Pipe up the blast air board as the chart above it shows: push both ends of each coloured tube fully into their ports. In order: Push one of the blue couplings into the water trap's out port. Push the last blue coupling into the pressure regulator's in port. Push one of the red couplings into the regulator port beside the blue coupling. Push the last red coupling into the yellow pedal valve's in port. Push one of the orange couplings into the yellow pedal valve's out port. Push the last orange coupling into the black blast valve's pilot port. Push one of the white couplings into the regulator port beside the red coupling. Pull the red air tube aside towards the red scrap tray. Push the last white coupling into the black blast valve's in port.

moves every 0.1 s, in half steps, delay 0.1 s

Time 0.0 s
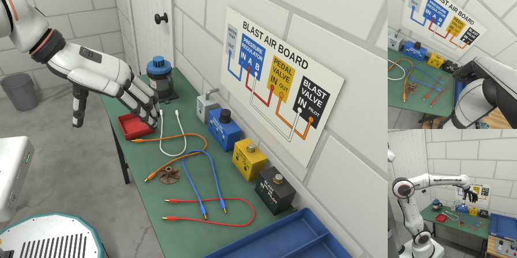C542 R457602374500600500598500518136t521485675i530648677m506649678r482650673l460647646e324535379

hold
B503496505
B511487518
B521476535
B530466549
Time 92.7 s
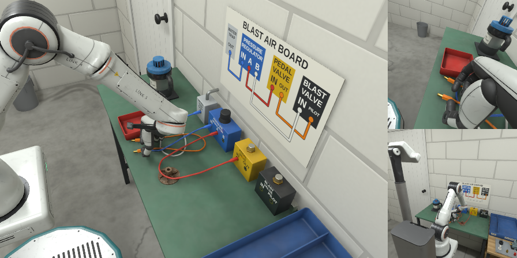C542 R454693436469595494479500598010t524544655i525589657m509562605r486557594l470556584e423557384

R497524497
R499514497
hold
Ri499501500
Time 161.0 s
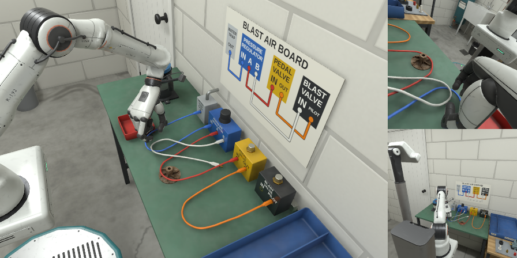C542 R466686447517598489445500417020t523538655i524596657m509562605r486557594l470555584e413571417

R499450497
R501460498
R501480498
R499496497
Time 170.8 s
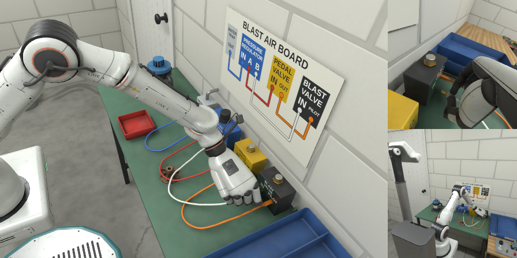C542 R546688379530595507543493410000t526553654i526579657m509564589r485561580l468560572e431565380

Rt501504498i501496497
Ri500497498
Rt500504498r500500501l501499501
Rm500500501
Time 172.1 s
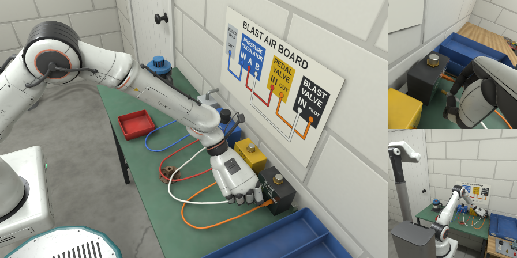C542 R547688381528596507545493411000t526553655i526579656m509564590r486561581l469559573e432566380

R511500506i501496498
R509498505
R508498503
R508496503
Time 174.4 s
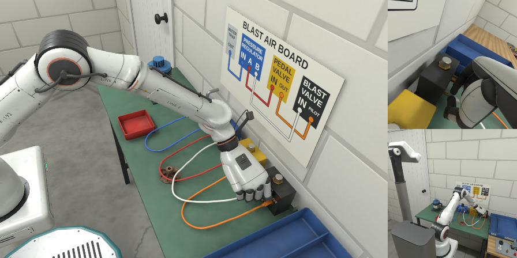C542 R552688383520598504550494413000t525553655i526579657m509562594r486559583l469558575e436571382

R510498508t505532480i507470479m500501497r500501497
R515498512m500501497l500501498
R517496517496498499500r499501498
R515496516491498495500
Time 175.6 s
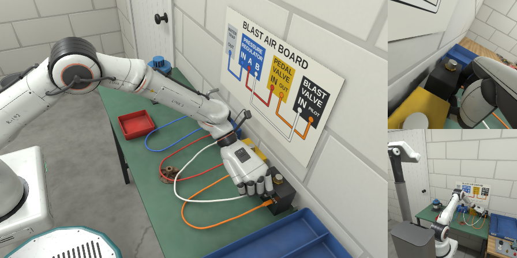C542 R555688384528595488547476415000t522555655i526579657m509564590r485561580l469559573e438577388

R513494517
hold
hold
R505496508t506527483i506472481m500501498r500501498l500501499
R497498501t505523485i505475484m500501497l500501498
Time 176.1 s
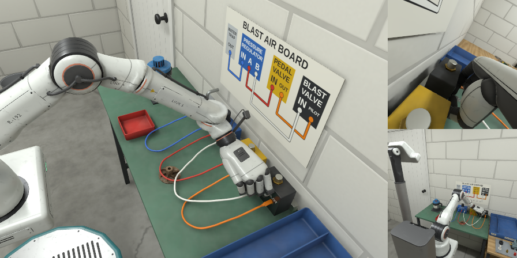C542 R555688384529595487547474415000t522555655i526580657m509564590r485561580l469559573e438577388

R494498498t504519488i504479487m500501496r500501497l500501497
R494498500497498501500t503515491i503483490m500501496r500501497l500501498
Rt502511494i502487493l500501498
R495498502t501506496i501492496r499502498
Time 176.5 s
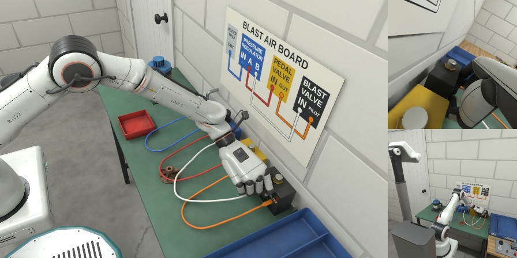C542 R555688384529595487548474416000t524554655i527579657m509565585r486562577l468561570e438576388

Rt501504497i501494497m500500501r499501500l501500501
Rt500503498i500495498m500499503r500500502l501499502
Rt500503498i500496498
R496498501t500501499i500499499m500500499r500500499l500500499
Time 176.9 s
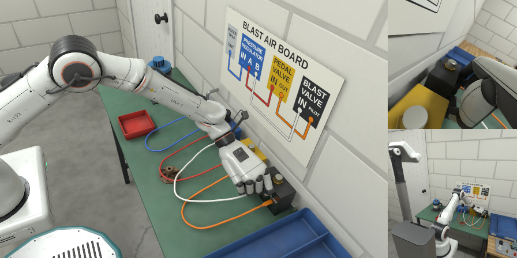C542 R555688384529595486548473416000t524553655i527579657m509565586r485562577l468561570e437576388

Rt500499500i501500500
Ri500501500m500501498
R496498499t500498500i500502500
Rt500497500i500502500
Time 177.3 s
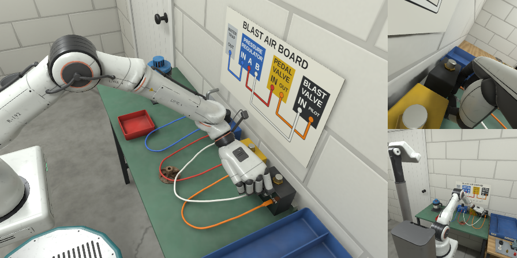C542 R554687384529595486548473417000t524552655i527581658m509565585r486562576l467561569e437576388

Rt500494500i499506499m500498505r500497503l500500503
Ri499506499m500496510r500497508l501498506
Rm500494512r500497511l502497507
Rm500498511r500499507l502497506
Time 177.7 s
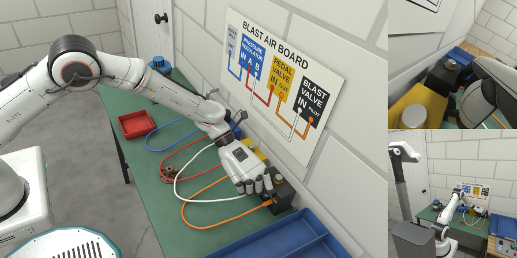C542 R554687384529595486548473417006t524547655i526586657m509563590r486559580l467560572e437576388

Rm499500509r500499508l502497508
R498496499m499502507r500499507
R496492499r500499504l501498504
R491484495509502499500r500500502l500500502
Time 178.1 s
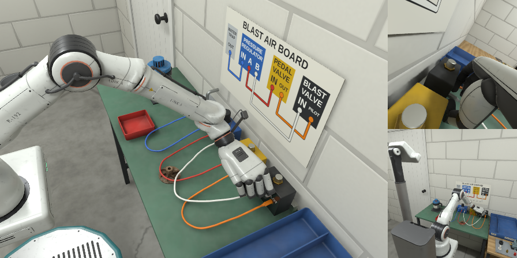C542 R554687384529595486548473417007t524546655i525588657m509561603r486557592l470556582e437576388

R489476490518504496500i499499500l500500502
R484468486523504496500m500500501
R478468484525504494500
R476468483525504496500
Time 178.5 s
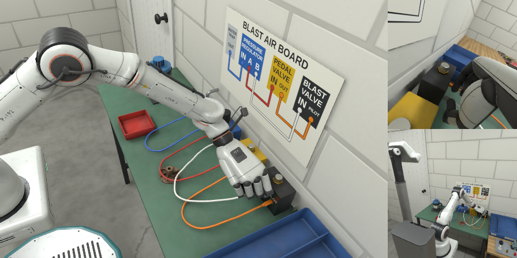C542 R552683383531595496546481413007t524546655i525588657m509562605r486557593l469555585e434569384

R480472486520504497500
R488480491511502498500
hold
hold
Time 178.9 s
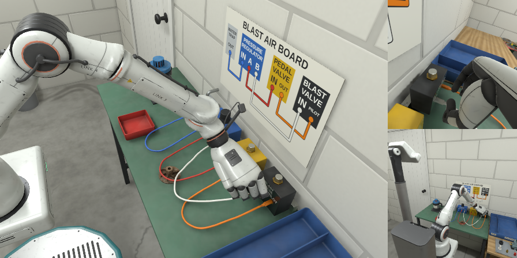C542 R548678381534594509543493410007t524546655i525588657m509561605r486557594l469555585e428561379

hold
R489472496t500497500i500502500
R477446494t500491500i499508500
R463428491t499486500i498513499
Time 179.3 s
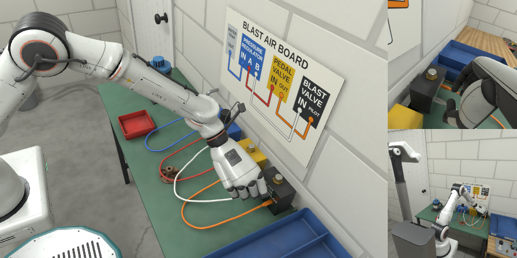C542 R548676380534594509543493410008t524545655i525588657m509561605r486557594l469555585e427560379

R451430488t495485509i497515509
R450440490t496486517i497516520
R451456493t499490518
R455464494501500503500t502495510
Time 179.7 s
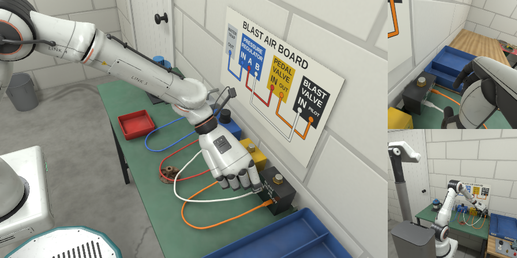C542 R539661378535593509543492410036t520527665i521608669m509562606r486557594l469555585e415550376

R456466492
R450466490t500499501
R443466492t499500500
R441466491t500499500
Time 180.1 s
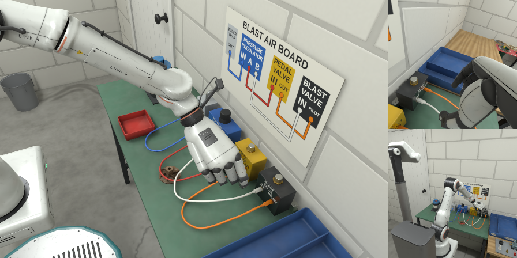C542 R529654377534594509543493410043t522522675i521612677m509562606r486557594l469555585e405543373

R441468491t500499500
R438470490
R437472492t500499500
R437474492
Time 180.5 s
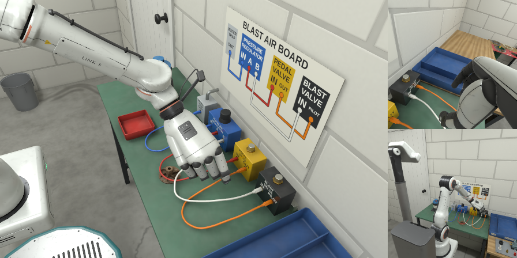C542 R516647375534594509543493410044t521521676i521612677m509562606r486557594l469555585e392538370

R439474493
R437476492
R440480491
R460488494
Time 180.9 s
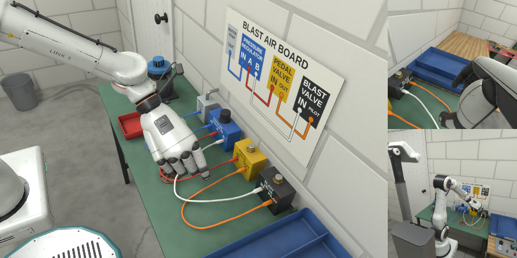C542 R502642374534594509543493410045t521521676i521612677m509562606r486557594l469555585e378534366

hold
hold
hold
hold
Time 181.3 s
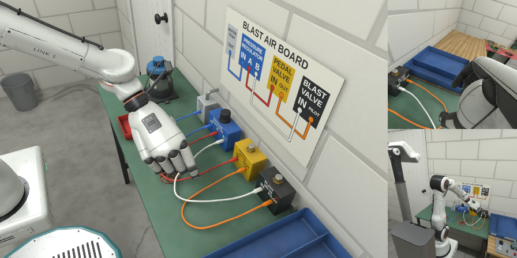C542 R497641373534594509543493410045t521521676i521612677m509562606r486557594l469555585e373534364

hold
hold
hold
hold
